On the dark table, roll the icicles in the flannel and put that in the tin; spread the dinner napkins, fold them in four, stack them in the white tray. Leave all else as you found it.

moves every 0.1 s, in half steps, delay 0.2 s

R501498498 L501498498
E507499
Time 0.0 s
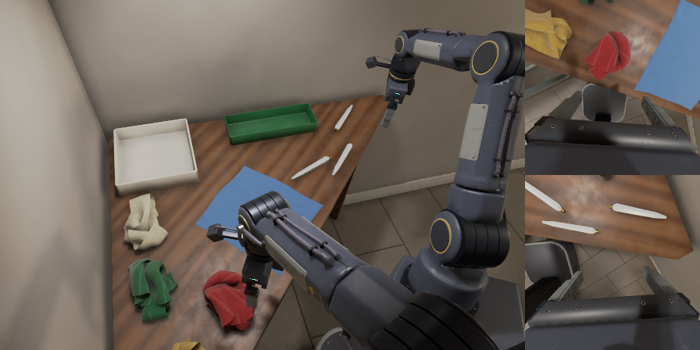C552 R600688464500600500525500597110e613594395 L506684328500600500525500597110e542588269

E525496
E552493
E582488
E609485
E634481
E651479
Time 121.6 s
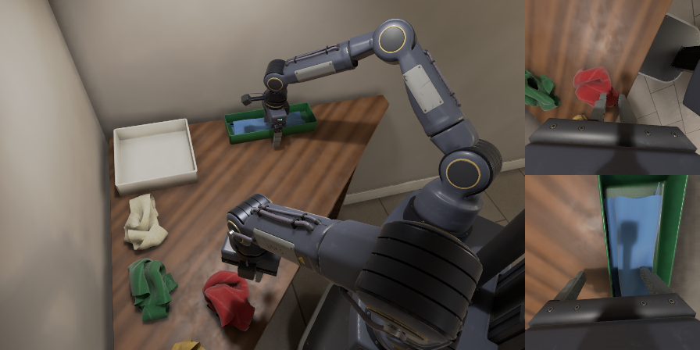C552 R514716465499600504473496596100e582620449 L501691332500600500597500475022e541582286

hold
hold
hold
hold
hold
hold
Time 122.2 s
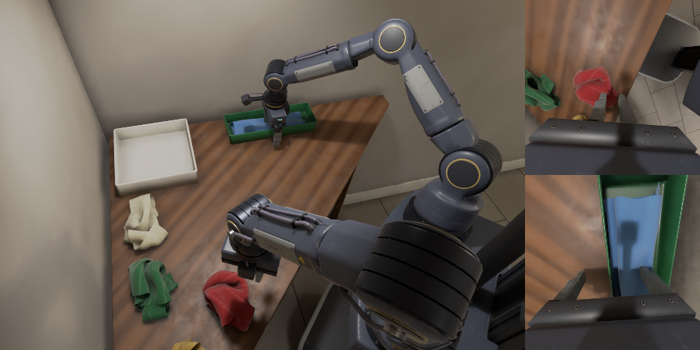C552 R514716465499600504473496596100e582620449 L501691332500600500597500475022e541582286

hold
hold
hold
hold
hold
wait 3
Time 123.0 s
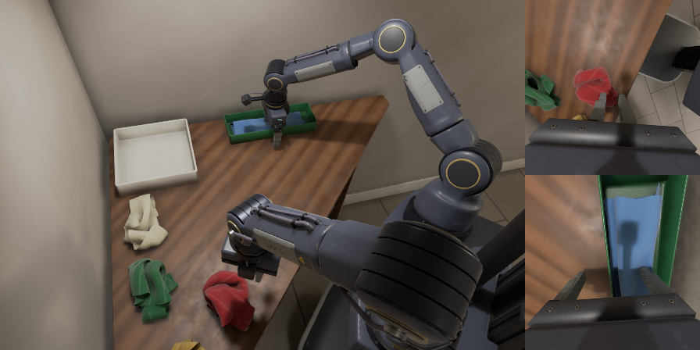C552 R514716465499600504473496596100e582620449 L501691332500600500597500475022e541582286

hold
hold
hold
hold
hold
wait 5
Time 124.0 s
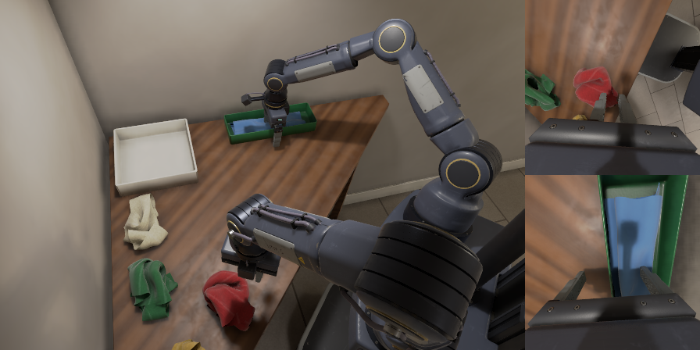C552 R514716465499600504473496596100e582620449 L501691332500600500597500475022e541582286

hold
hold
hold
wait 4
R508504493
R506492494
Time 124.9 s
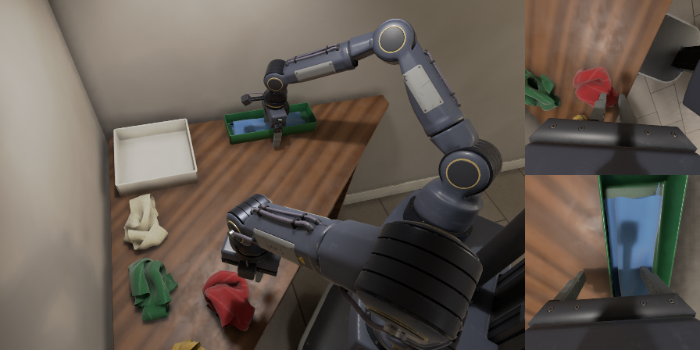C552 R514716465499600504473496596100e582620449 L501691332500600500597500475022e541582286

R503480498
R501470502
R500472509
R497480515
R495490524
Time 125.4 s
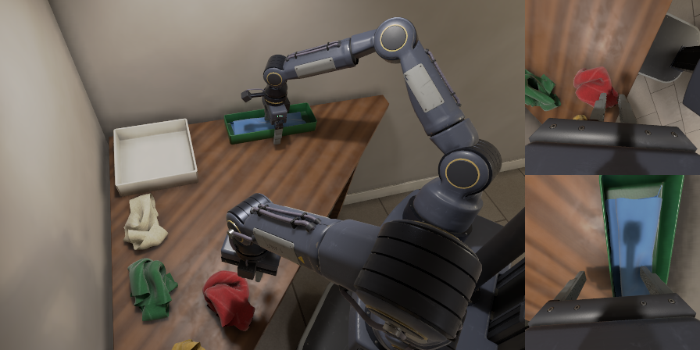C552 R514712465500600501473499596100e583618449 L501691332500600500597500475022e541582285

R493498525
R497504520
R498508513
R499512507
R501512502
